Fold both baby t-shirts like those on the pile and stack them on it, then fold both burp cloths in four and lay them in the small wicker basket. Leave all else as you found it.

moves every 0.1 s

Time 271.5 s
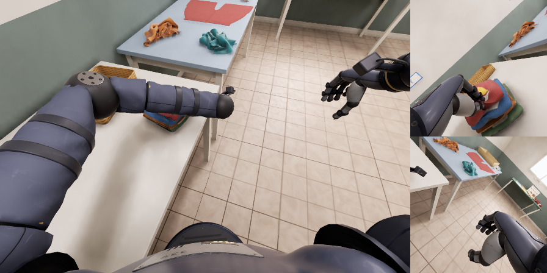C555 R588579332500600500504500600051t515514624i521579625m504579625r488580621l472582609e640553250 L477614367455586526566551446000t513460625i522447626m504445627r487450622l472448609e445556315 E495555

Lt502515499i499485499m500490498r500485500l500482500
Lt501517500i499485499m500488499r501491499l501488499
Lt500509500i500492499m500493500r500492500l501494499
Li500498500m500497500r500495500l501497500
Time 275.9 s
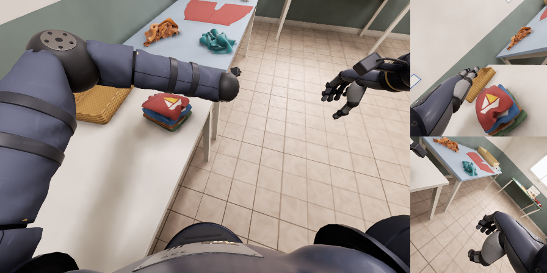C555 R588579332500600500504500600051t515514624i521579625m504579625r488580621l472582609e640552250 L479599366462589526568545443030t556396575i527357597m504346602r482355597l460377585e444538315 E495555

L483515509504500502500t501500500l500500501e493508501
L483517509504500503500t499500500l500500501e495509501
L484518509505500503500t501500500e496511501
L486520508504500502500
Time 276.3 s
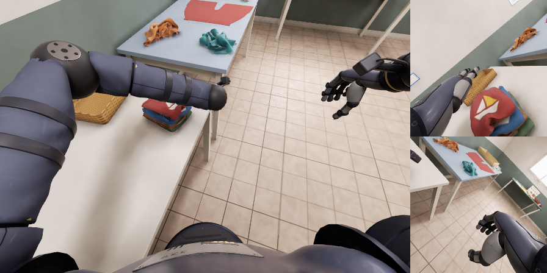C555 R588579332500600500504500600051t515514624i521579625m504579625r488580621l472582609e640552250 L472607370459586531566552446030t556396575i527357597m504346602r482355597l460377585e442542315 E495555

L488521506503500501500t501500500
L490522505503500501500t500500499
L493523503502500501500t499499500
L497523501t499500500
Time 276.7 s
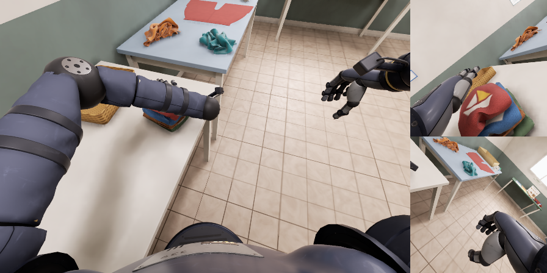C555 R588579332500600500504500600051t515514624i521579625m504579625r488580621l472582609e640552250 L468617372458584534566554448030t556396574i527357597m504346602r482355597l460377586e441549315 E495555

L499523500t499500500
L500523500
L500522500
L500519500
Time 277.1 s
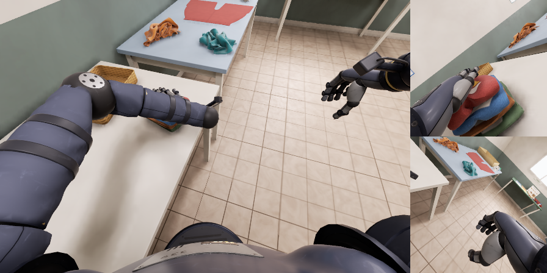C555 R588579332500600500504500600051t515514624i521579625m504579625r488580621l472582609e640552250 L468627372457584534565554447030t556397574i527357597m504346602r482355597l460377586e443557315 E495555

L500517500t499500500
L500514499
L500510500
L500506500t500499500
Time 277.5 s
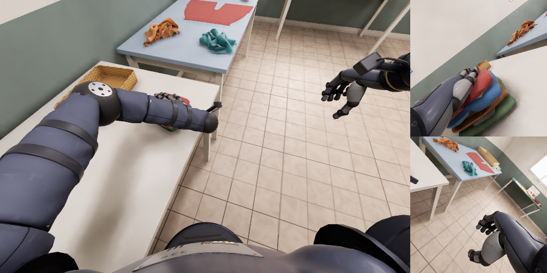C555 R588579332500600500504500600051t515514624i521579625m504579625r488580621l472582609e640552250 L468632372458584534566554448030t555396574i527357597m504346602r482355597l460377586e444562315 E495555

hold
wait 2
Lt501500500
hold
L500501500
